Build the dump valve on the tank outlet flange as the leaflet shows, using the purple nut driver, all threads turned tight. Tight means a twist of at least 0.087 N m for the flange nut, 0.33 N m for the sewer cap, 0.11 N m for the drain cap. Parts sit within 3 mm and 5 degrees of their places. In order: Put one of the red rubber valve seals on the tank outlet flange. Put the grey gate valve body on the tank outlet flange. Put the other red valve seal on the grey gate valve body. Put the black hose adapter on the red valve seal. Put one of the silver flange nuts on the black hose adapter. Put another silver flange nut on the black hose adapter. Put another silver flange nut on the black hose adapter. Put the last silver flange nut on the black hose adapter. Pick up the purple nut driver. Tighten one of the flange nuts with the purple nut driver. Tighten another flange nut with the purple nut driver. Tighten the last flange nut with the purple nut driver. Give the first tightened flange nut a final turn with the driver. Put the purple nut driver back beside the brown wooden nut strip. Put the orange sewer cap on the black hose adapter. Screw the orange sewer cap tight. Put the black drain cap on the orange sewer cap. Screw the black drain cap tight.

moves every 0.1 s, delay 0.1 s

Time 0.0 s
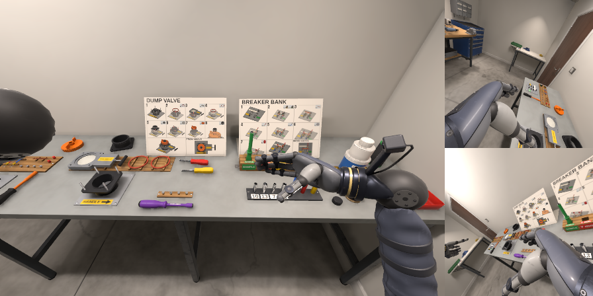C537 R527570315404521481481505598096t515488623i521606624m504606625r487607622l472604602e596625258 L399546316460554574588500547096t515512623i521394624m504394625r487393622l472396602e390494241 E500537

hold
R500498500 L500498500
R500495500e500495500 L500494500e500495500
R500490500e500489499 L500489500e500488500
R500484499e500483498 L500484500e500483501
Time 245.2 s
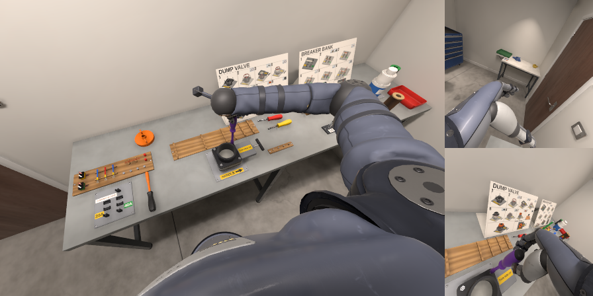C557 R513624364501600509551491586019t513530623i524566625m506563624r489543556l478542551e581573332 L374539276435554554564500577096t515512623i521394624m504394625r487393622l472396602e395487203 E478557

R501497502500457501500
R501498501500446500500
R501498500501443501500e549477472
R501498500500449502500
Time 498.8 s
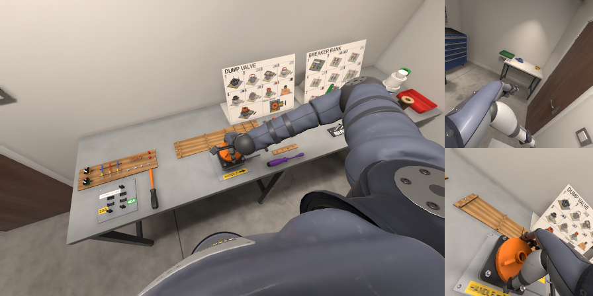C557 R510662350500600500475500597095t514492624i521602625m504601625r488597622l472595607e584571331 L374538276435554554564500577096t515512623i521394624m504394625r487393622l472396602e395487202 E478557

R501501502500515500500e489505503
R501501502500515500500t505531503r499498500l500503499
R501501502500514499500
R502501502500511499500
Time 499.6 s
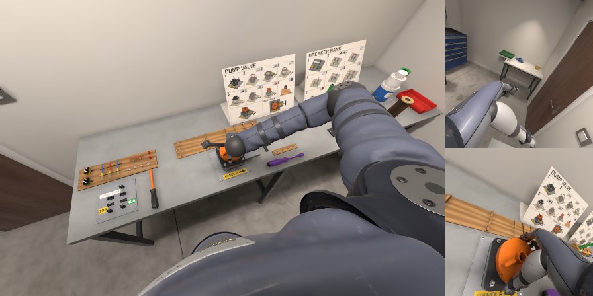C557 R510662350500600500507500600095t511492624i522602625m505601625r487596622l472597606e579575332 L374538276435554554564500577096t515512623i521394624m504394625r487393622l472396602e395487203 E478557

R500500501500499500500
Rt510531504r500499500l500501500
Rr501497500l500499500
hold
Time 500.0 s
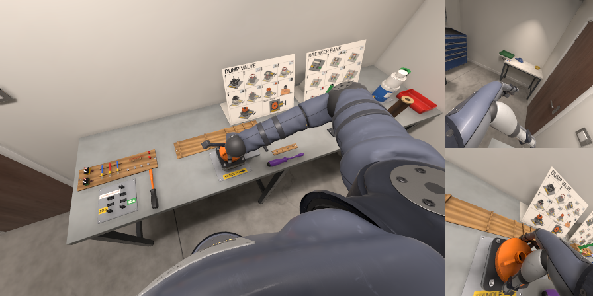C557 R510662350500600500506500600095t515491624i521603625m504600625r487597622l472598606e579575332 L374538276435554554564500577096t515512623i521394624m504394625r487393622l472396602e395487202 E478557

Ri498486503r501501500l500502499
R500501500500502500500r500502500l500501500
R500501501500507500500t507531503r500501500l500507496
R500502502500512500500r500498500l500502499
R500502502500515500500r500497500l500498501
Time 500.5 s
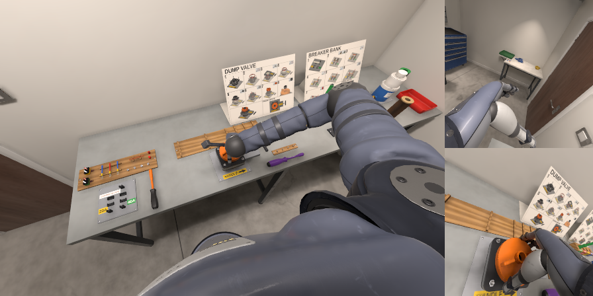C557 R509662350500600500508500600095t514492624i521602625m504600625r487597622l472600604e578575332 L374538276435554554564500577096t515512623i521394624m504394625r487393622l472396602e395487202 E478557

R500502502500516500500
R501502502500516500500t512531503r500501500l500498501e488505502
R500500501500500500500
Rt516530503i496488502m497487500r500498500
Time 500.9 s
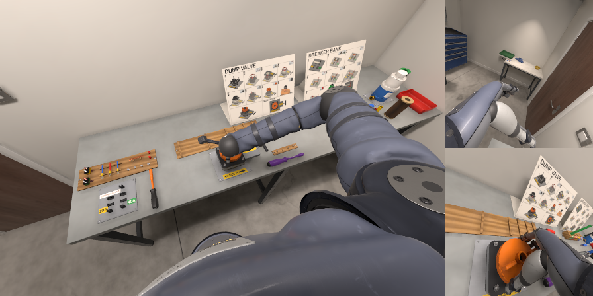C557 R509662350499600500526500596094t510492624i522601626m506601625r487597622l473597606e575578332 L374538276435554554564500577096t515512623i521394624m504394625r487393622l472396602e395487203 E478557

R501501501m498487501r500496501
Rr500498500
Rt510530503r501500500
Rt509528503r500499500
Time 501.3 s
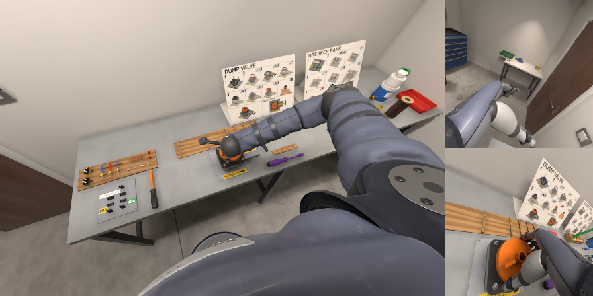C557 R509662350499600500520500598093t515493624i521601625m504601625r487597622l473597606e576577332 L374538276435554554564500577096t515512623i521394624m504394625r487393622l472396602e394487203 E478557

Rt505513502i499495501m499494500r500499500
Rt501500500i501500500m501500500r500499500
Rt501499500i500502500m500502500r500501500l500501499
Rt501498500i499503499m500503500r500503500l500503499
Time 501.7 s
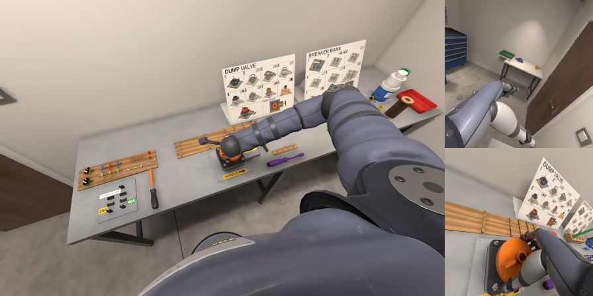C557 R509662350499600500520500598094t515492624i521601625m504601625r487597622l473597606e576577332 L374538276435554554564500577096t515512623i521394624m504394625r487393622l472396602e395487203 E478557

Rt501499500i499503499m500504500r500505500l500504498
Rt501494497i500508496m500508497r500512498l499511494
Rt501492495m500508496r500513497l500508495
Rm500506497
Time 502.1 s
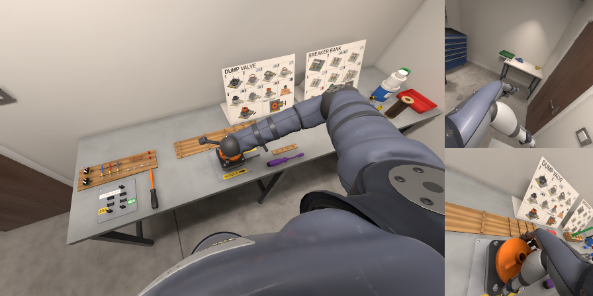C557 R509662350499600500522500598096t515487623i521607624m504606625r487604621l472602603e576577332 L374538276435554554564500577096t515512623i521394624m504394625r487393622l472396602e395487202 E478557

Rt502498499l500504497
Rt499500501m500501500
Rt500500501
Rt501500500
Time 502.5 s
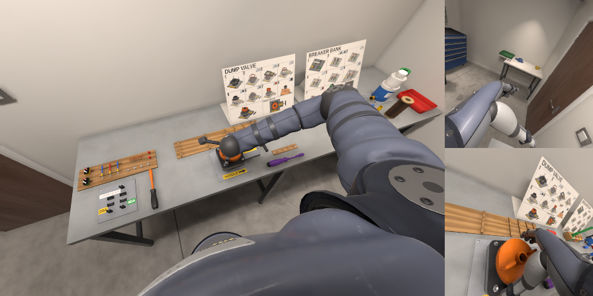C557 R509662350499600500522500598096t516481620i521611621m504612622r487613619l472609599e576577332 L374538276435554554564500577096t515512623i521394624m504394625r487393622l472396602e395487202 E478557

Rt500501500
hold
hold
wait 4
R500491500t500505503i500495503m500495503r500494503l500495504
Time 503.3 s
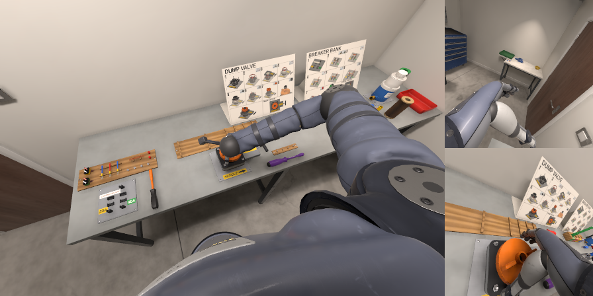C557 R509662350500600500522500598096t515482620i521611621m504613622r487613619l472610598e576577332 L374538276435554554564500577096t515512623i521394624m504394625r487393622l472396602e395487202 E478557

R500482500500499500500
R501475499502494501500t500505502m500495502
R503472498505487501500t500507502i500496501m500498500
R507471497508481502500t500501500i500499500m499500500
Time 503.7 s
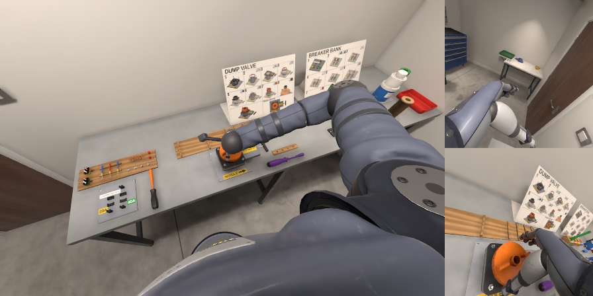C557 R509656350499600501519499598096t515487623i521607624m504608625r487607621l472605602e578574332 L374539276435554554564500577096t515512623i521394624m504394625r487393622l472396602e395487202 E478557

R509472496509479502500t500503501i500498500m500499500
R509476496508482501500t500508502i500496502m500498501
R508483496505488500500t500498500i500501500m500499501
R504491498503494500500
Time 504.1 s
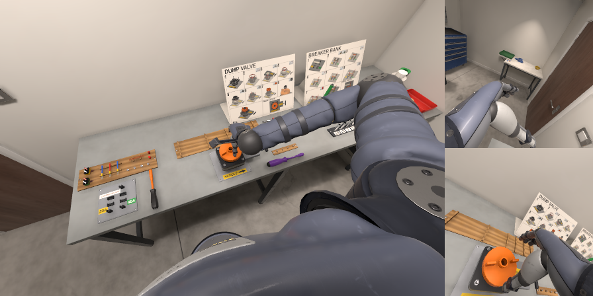C557 R512644349495599512491487599096t515492624i521604625m504606625r487607622l472605602e590567328 L374538276435554554564500577096t515512623i521394624m504394625r487393622l472396602e394487202 E478557

hold
hold
hold
hold
